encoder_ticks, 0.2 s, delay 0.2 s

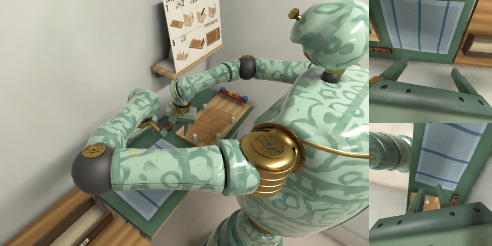R joints 79 0 -90 79 110 -106 168, 420 62 222, -1 -1 -100, 82 57 -1, 31. L joints 91 53 -100 113 96 -87 90, 467 238 261, 26 0 -97, 0 100 0, 110. Torso joints 447. Base. Camera -35 567 882, 49 -56 -67, -72 -69 6
2942,2051,1025,2952,3299,838,3962,31,3083,2647,912,3335,3140,1061,3068,110,447,0,0,2048

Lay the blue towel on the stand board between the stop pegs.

2942,2049,1025,2949,3299,838,3961,31,3083,2648,912,3334,3140,1062,3066,110,447,-31,14,1924
